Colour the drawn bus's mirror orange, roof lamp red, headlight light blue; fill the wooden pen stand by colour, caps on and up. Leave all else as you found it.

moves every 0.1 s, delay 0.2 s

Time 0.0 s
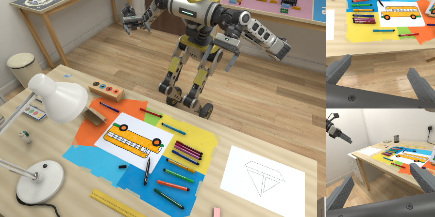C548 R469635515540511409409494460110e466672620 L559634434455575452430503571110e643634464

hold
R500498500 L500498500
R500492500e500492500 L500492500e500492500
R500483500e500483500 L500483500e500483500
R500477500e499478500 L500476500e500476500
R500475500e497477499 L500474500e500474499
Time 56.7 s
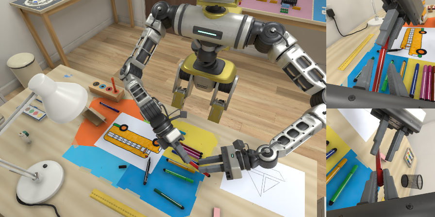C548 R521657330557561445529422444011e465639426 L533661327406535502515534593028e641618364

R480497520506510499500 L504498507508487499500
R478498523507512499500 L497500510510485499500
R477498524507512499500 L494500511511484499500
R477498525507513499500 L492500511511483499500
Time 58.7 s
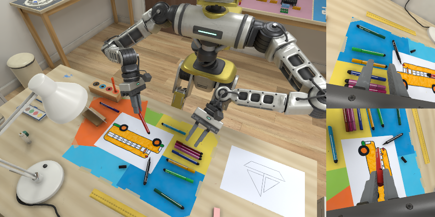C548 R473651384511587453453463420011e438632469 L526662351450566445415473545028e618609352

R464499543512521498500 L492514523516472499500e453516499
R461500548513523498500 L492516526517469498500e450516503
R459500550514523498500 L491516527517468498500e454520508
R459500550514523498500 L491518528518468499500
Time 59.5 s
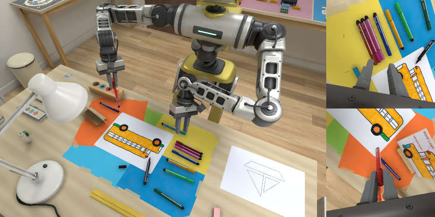C548 R441651423497599487409492458011e433594502 L519675373498593462416478451028e583625358

R463498548513523499500 L489514528517470499500e482505509
R471501544511519498500 L491512525514475499500e488512511
R481504537508514499500 L493510519511482500500
R494509529505507500500 L496506510506490500500
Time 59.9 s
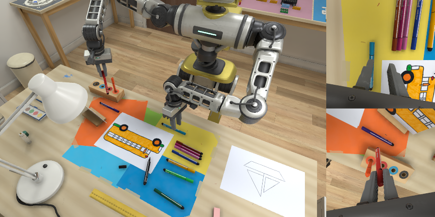C548 R427650443499600505401499488011e440573507 L515680385511598487443495418028e574626361

R503511522502502500500 L498502503502496500500
R506509515
R505506509500500500500
R503504504
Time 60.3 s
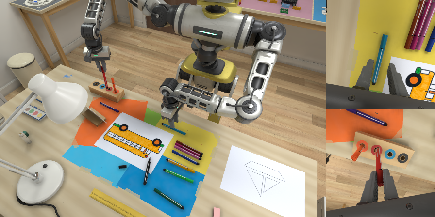C548 R427655453500600510400500495011e443567510 L514682387512599493451500413028e573629363

hold
hold
hold
R500504499
R500508498
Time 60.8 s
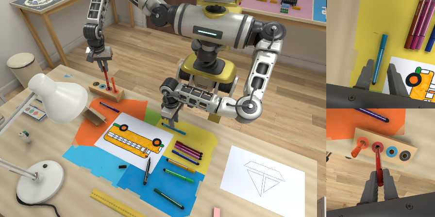C548 R427655454500600509400500495011e444566510 L514682387512599493451500413028e573629363

R500508499
R500505500
R500502502
R500501502501500500500
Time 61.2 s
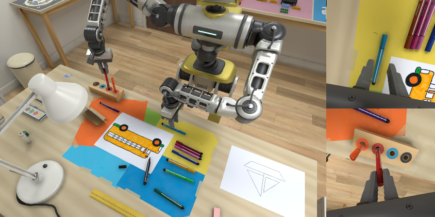C548 R427658454500600509400500495011e443568509 L514682387512599493451500413028e573628363

R500500497505500500500
R501501492511500501500
R501502488514500501500
R501501487514500501500
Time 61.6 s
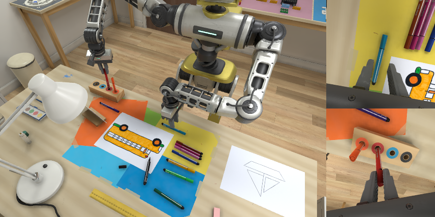C548 R427659452499598520400500495011e439573507 L514682387512599493451500413028e573628363

R500500492509500501500
hold
hold
hold
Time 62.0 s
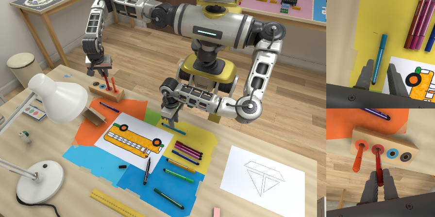C548 R427659449498595530400500495011e434591502 L514682387512599493451500413028e573628363

hold
R500503500 L502506500500500500493
R500506500 L504513499
R500511500 L506520498
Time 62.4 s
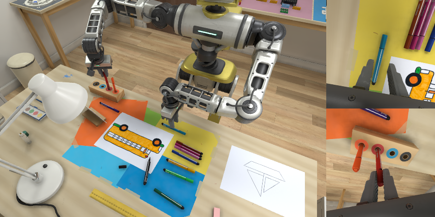C548 R427659449498595530400500495011e434591502 L514683387512599493451500413023e574629363

R501513500 L507522498
R500511500 L505518498
R500507499 L502511499
R500504500 L500505500
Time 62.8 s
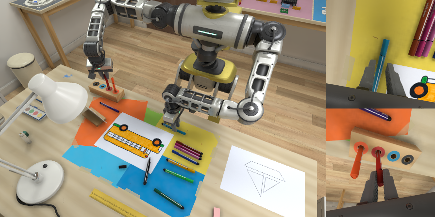C548 R427664449498595530400500495011e433594502 L516691386512599493451500413021e577632363

hold
R500500500
hold
hold
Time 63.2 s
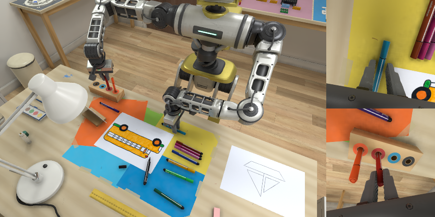C548 R428665449498595530400500495011e433595502 L516692386512599493451500413021e577633364

R500500500500500500512 L500500500500500500479
hold
R500500500
hold
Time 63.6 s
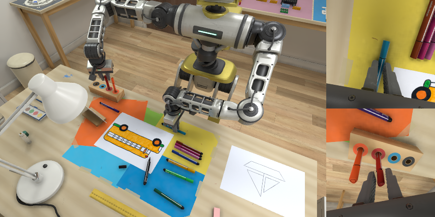C548 R427665449498595530400500495023e433595502 L516692386512599493451500413011e577633364

R500499500 L500499500
R500494500 L500495500
R500487499 L500490500
R502480496498501500500 L498483499501497500500
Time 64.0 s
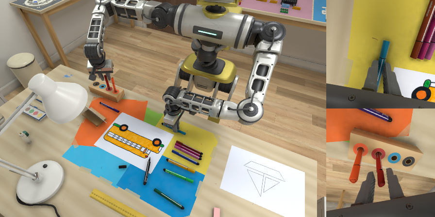C548 R428664449498595530400500495023e433594502 L516691387512599493451500413011e577632364

R505477492496501499508 L496477497502493500500
R511481482491502498500 L490476494504486501500
R517487470485502498500 L484479490507478501500
R522493462481503498500 L479481487509471501500
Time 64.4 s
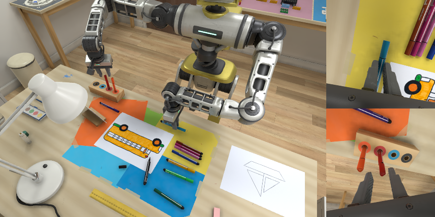C548 R431655443500598520400501497031e434589503 L513682385512599499465504406011e576630362

R524496458479503497500 L477482486509468501500
R525497457478503496500 L476483486509467502500
R525496456477504497500 L476483485509466502500
R526496456477504497500 L475482484509466502500e492493500
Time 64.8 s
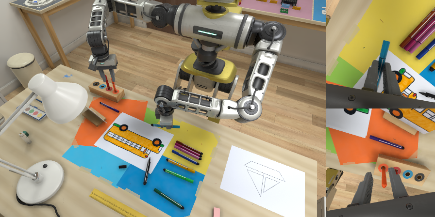C548 R441653425504599489400504501031e434591503 L503674379506598518512517402011e572629364

R525495456477503497500 L474482484509467502500
R525495456477503497500 L474482484509467502500
R525494456477504497500 L474482484509467502500
R525493457478504497500 L475481483509467502500
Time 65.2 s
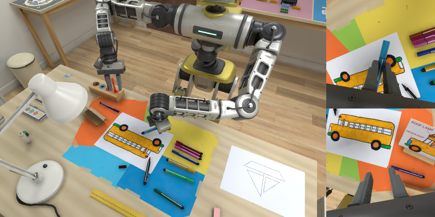C548 R450651409506592460400508503031e433598501 L493667373493595530552529419011e568626364

R524493458478503497500 L474481483510467502500
R524493458477503497500 L474482482510467501500
R524493458478504497500 L474482481509467501500
R523493460479504497500 L475483482508468502500
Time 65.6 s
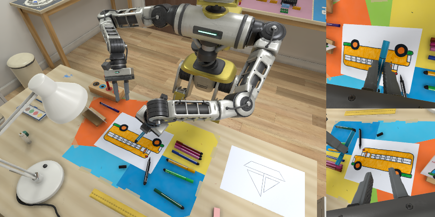C548 R462647388507570429401515505031e434616495 L481658364473589536584540464011e564623365

R522493463480503498500 L477484483508470502500
R516494473484502498500 L482487487506477501500
R510496482489502499500 L488491491504485501500
R505499492 L494496496502492501500
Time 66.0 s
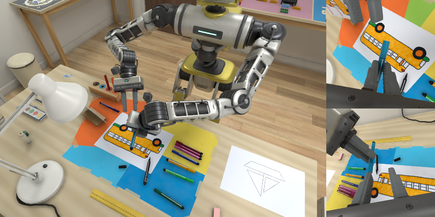C548 R470645374506550413402520504031e441635487 L472652358458585531590543503011e561621366

hold
R500499500
hold
R499500499500500500494
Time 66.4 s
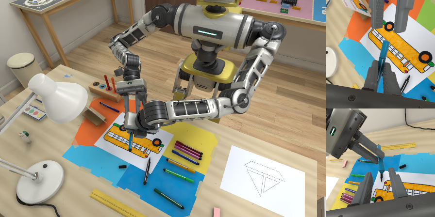C548 R471644372505547412402520505031e443639485 L471651357456585530590544508011e561621366

R500503495
R500506490499499500500
R500509484
R501512480499499500500
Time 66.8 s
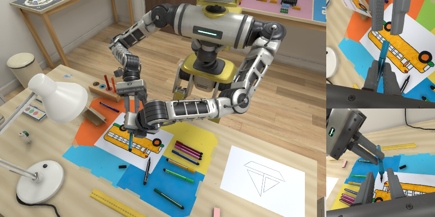C548 R471645370506547412402520504025e444640484 L471651357456585530590544508011e561621366

R501510481
R501507487
R500503494
hold
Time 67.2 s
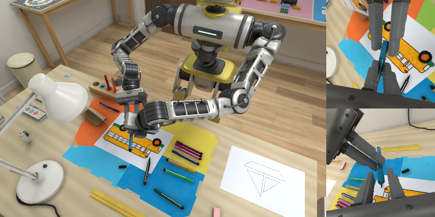C548 R471649363506546411402520503025e446644477 L471651357456585530590544508011e561621366

hold
R500500500500500500474
hold
hold
hold
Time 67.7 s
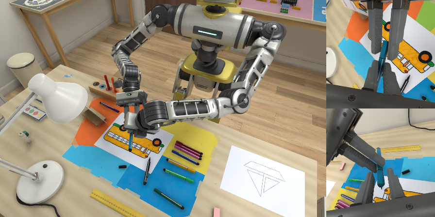C548 R471650362506546411402520503012e446644477 L471651357456585530590544508011e561621366

hold
R500500501 L500500499
R500500502 L501500497499500500500
R500500503 L502501494
R500500505 L503502491498498499500
R500500506 L503502488
R500499508 L503502485
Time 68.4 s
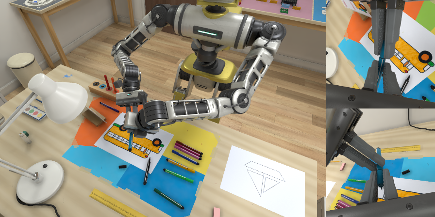C548 R471650362506546411402520503012e447644477 L471651357456585531590544508011e561621366

R500499511 L503503483
R499498507 L499501494500501500500
R499499504 L498500496501501501500
R500500502 L498500497501501501500
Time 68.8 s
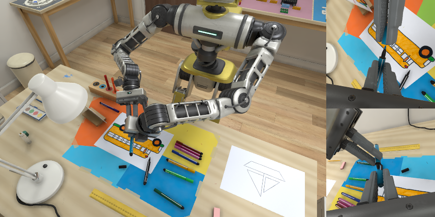C548 R471650365506546411402520503012e446643480 L472652353457586528590543508011e560619366

R500500501
R500499501
hold
hold
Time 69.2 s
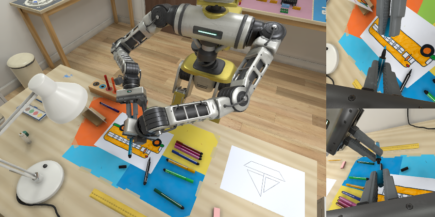C548 R471649366506546411402520503012e446643481 L471652352456585530590544507011e559618366

R501506500501497501500 L504505501496501498500
R502513502504493503500 L509511501489502497500e511508495
R503523504507488506500 L515519502481504495500e519512493
R504531506510484508500 L521525503474505493500e522515493
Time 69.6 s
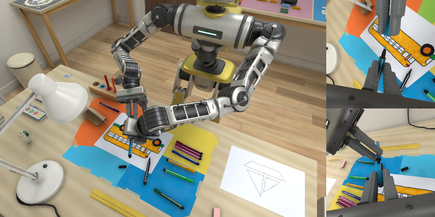C548 R472652367510548413402518499012e444641481 L473654352459588524591542503011e562620365

R504535508511482509500 L524529504470506491500e522514494
R504537509512481510500 L526529504468506491500
R505537509512480510500 L526528504467506491500
R504537509512480510500 L525527504468506491500
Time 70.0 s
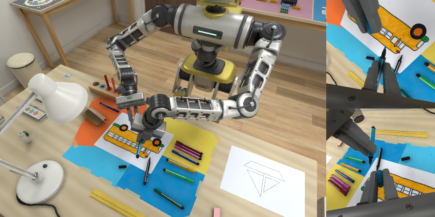C548 R473664369521561424403508479012e439635479 L481664353468594492594530482011e571626362

R503536508511483509500 L521526503471506492500
R503535507509486507500 L517525502476505493500
R503532505506490505500 L511522499484503496500
R501527503503494503500 L505519498492501498500
